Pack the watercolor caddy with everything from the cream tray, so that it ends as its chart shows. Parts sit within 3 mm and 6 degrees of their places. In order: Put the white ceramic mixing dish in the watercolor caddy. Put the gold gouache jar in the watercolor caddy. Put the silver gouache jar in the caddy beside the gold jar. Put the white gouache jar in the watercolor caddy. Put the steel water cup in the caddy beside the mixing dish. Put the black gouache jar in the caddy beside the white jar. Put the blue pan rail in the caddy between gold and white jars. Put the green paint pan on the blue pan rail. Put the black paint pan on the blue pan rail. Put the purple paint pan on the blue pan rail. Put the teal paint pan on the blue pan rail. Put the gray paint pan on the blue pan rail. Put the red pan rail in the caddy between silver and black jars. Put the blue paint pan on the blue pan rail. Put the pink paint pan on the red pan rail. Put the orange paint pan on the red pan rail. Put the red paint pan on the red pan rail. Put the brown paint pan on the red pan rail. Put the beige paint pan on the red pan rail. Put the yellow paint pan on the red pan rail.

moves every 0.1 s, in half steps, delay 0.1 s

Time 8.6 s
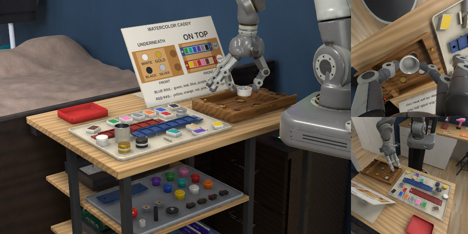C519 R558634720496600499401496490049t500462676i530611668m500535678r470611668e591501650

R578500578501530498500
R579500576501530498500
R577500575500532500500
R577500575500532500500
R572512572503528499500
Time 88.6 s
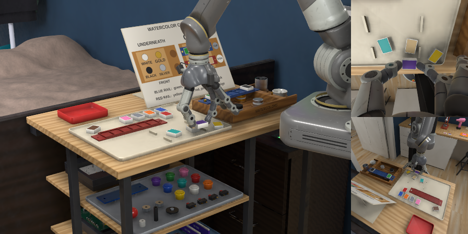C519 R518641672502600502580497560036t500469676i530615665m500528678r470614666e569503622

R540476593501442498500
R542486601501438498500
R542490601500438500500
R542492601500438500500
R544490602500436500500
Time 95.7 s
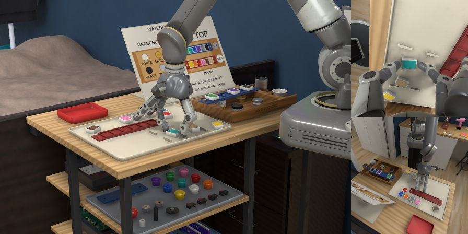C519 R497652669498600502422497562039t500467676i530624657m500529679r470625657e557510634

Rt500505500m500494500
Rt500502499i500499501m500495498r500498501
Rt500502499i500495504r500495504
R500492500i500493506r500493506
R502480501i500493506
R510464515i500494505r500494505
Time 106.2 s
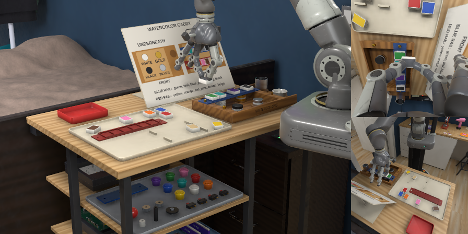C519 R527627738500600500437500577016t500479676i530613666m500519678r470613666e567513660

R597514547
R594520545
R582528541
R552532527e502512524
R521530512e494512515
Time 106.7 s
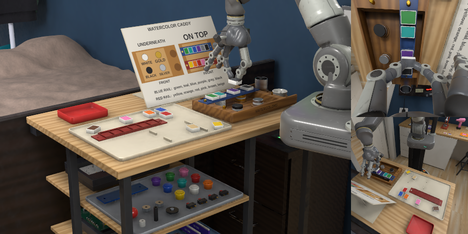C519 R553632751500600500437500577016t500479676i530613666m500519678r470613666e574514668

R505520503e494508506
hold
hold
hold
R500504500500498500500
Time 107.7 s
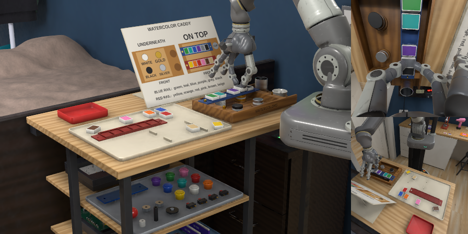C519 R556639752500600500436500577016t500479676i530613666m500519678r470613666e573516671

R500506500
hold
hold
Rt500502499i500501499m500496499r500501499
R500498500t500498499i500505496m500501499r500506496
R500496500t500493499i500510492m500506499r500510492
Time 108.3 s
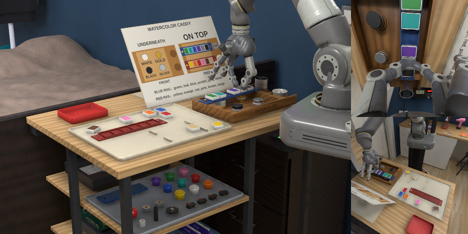C519 R556640752500600500436500577016t500479676i530613666m500519678r470613666e573517671

R500492500t500492500i500511492m500508500r500510492
R497482498r500507494
R487472490
R460470469
R434476450t500499500m500501500
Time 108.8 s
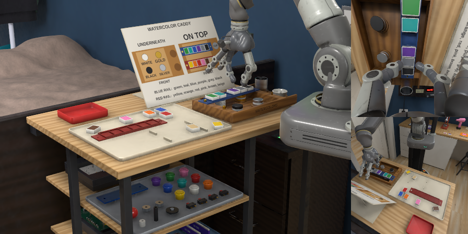C519 R553635751500600500436500577031t500472676i530624657m500526678r470624657e573515669

R418488438
R413498433
R413502433
R413502435500502500500
R413502433
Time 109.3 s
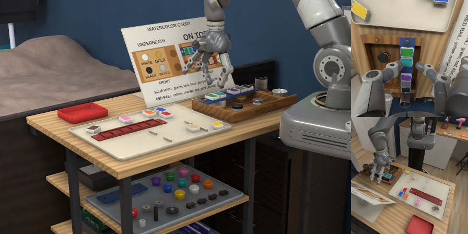C519 R530633734500600500436500577032t500471676i530624657m500527678r470624657e568512659

R412502432
R412502432
R412502432
R414502436499502502500
R414502436
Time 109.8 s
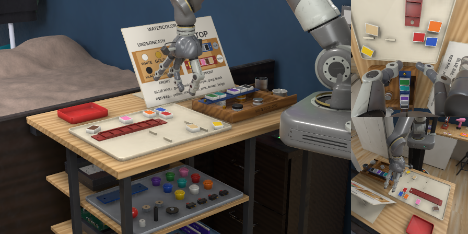C519 R503634713500600500438500578032t500471676i530624657m500527678r470625657e559514649

R413502433
R412500432500500500500e460518469
R412502432
R413502433
R414504436499502502500
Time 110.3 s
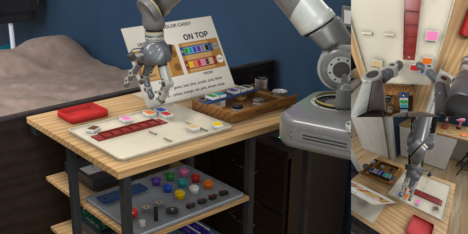C519 R481634697501600500438500578032t500471676i530624657m500527678r470625657e550518643

R416510437
R432536449
R453558465
R477556483
R494542494
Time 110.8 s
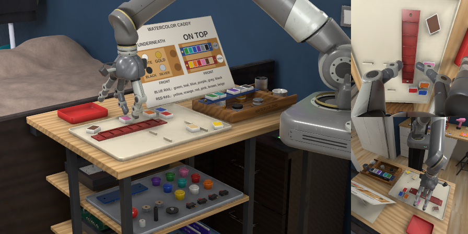C519 R463643683501600500439501579032t500471676i530624657m500527678r470625657e538527639

R502522501
hold
hold
hold
R500506500
R500514500
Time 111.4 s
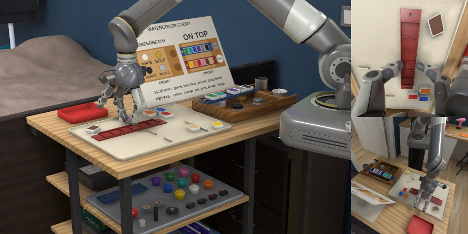C519 R463647683500600500439500579032t500471676i530624657m500527678r470625657e536529639

R500518500
R500516500
hold
R500502500
hold
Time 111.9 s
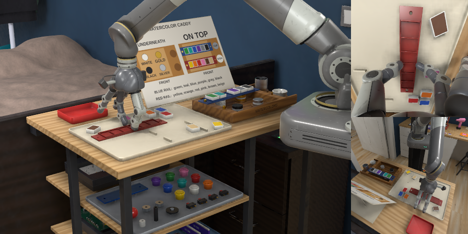C519 R462651683500600500439500579032t500471676i530624657m500527678r470625657e535531640

hold
Rt500505500m500495500
hold
Rt500505500m500495500
Rt500505500m500494500
Rt500505500m500494500
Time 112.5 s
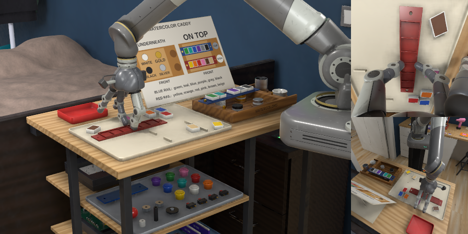C519 R462651683500600500439500579024t500475676i530624657m500523678r470625657e535531640

Rt500501500
Rt500503499m500496499r500500501
Rt500504498i500495504m500494497r500495505
R503500499i500493506r500493506
R502488501i500493506
R500468500i500492506m500494498
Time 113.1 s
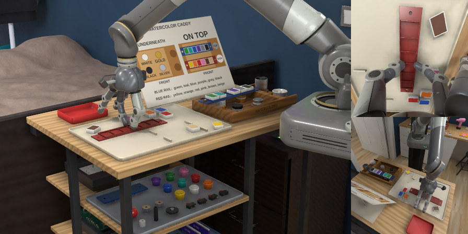C519 R463651683500600500439500579023t500476676i530620661m500522678r470619662e536530640

R500438500
R505416503501504498500i500495503r500502498
R530424512501526498500i500496502
R555448524500550500500
R569474532500562500500
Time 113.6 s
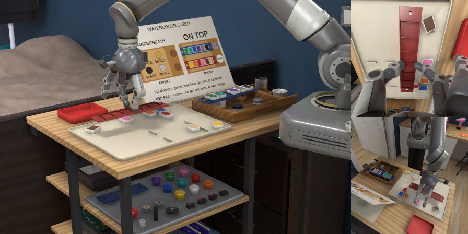C519 R465635684500600500446500584023t500476676i530612667m500522678r470612667e542523637

R574490532498566499500
R575498530498568499500
R575498535501568498500
R576498533501566498500
R574500532500566500500e518484489
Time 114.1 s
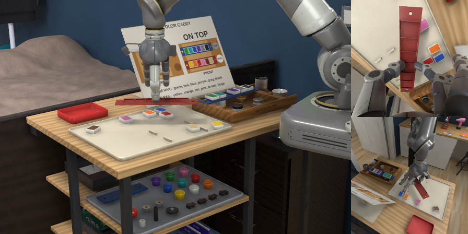C519 R486631693500600500507500600023t500476676i530610667m500522678r470611668e551515635

R576500533498566499500
R574498532500566500500
R574500532501566498500
R574500532499566497500
R575498535500566500500
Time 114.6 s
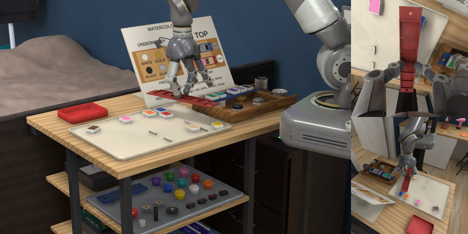C519 R508631702500600500571500571023t500476676i530610667m500522678r470611668e557510633

R576498533500566500500
R575500530501566498500
R574500532501566498500
R574500532499566497500
R576498533498566499500
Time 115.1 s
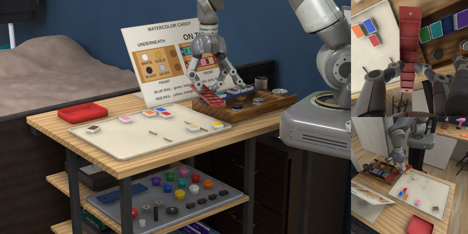C519 R529631711499600500599501513023t500476676i530610667m500522678r470611668e559509633

R573500534500566500500
R574500532501566498500
R574500532501566498500
R573502534501566498500
R572512531501562498500
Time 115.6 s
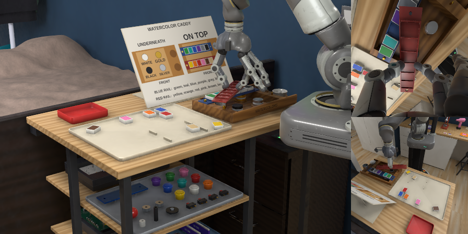C519 R550631720499600500587501450023t500476676i530610667m500522678r470611668e556511637

R563522526500554500500
R540528518500534500500
R517528510501514498500
R503516502501504498500
R501504498
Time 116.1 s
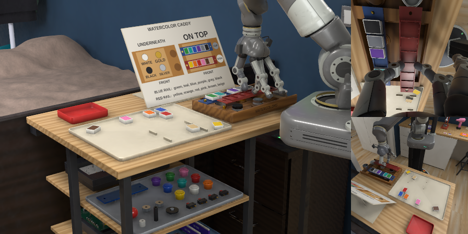C519 R562637725500600500564500424023t500476676i530610667m500522678r470611668e552516642

hold
hold
R498502499
R499504497
R501506498
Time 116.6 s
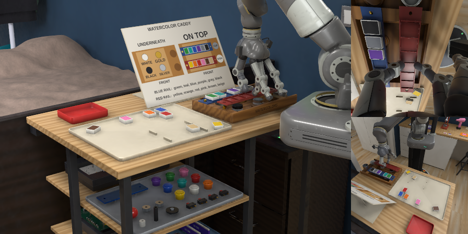C519 R562638725500600500564500423023t500476676i530610667m500522678r470611668e551516642

R500508500
R500512500
R500516500
R500514500
R500508500
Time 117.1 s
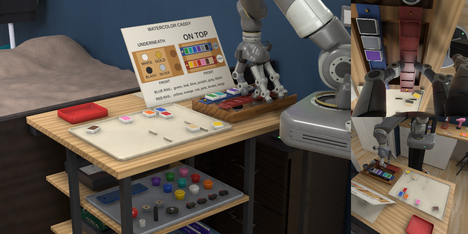C519 R562642725500600500564500424023t500476676i530610667m500522678r470611668e550518644

hold
R502500501
hold
R500500500
Rr500505496
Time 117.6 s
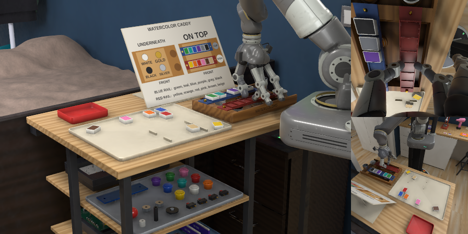C519 R562642725500600500564500423023t500476676i530610667m500522678r470611668e550518644

Rt500502499i500504498m500497499r500509493
R500498500t500499499i500510493m500501499r500507494
R500496500t500496500i500513491m500504500r500507495
R500494500m500505500r500511490
R500484500i500506495m500504500r500512490
R494472499
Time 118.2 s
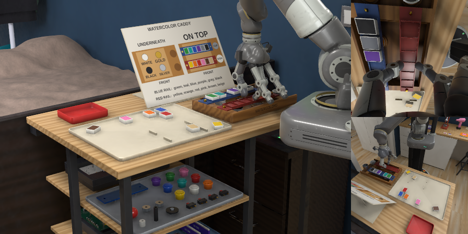C519 R562641725500600500564500424029t500473676i530624658m500525678r470618663e550517644

R464464498r500505496
R433464497i500503498r500502498
R408476497500502500500
R396492494i500502498
R391500494
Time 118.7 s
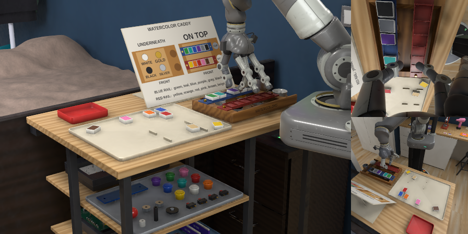C519 R546633725500600500564500423031t500472676i530624657m500526678r470624657e548517637

R390502496
R388502495
R391500494499502502500
R391500494
R391500494
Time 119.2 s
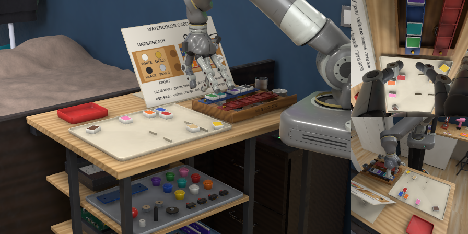C519 R512633723501600500563499422031t500472676i530625657m500526678r470624657e535529634

R393502495
R396510494
R417534497
R445556499
R476552502
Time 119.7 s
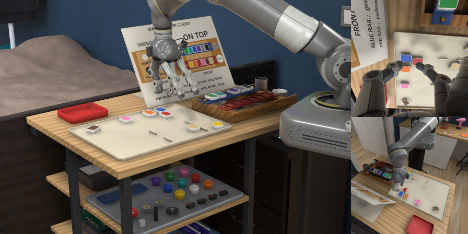C519 R487640722501600500563499422031t500472676i530625657m500526678r470624657e526542636

R495536502
R502518501
hold
hold
hold
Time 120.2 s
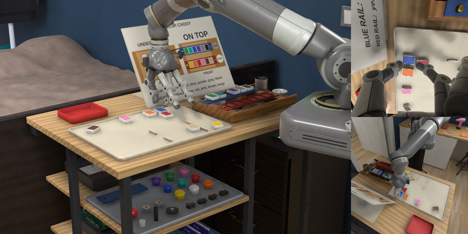C519 R486645722500600500563500422031t500472676i530625657m500526678r470624657e525545637

R502500501
hold
R502500501
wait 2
R502502501t500503500m500496500
R502504501t500503499i500498502m500496499r500498501
R500510500t500503500i500499500m500497500r500500499
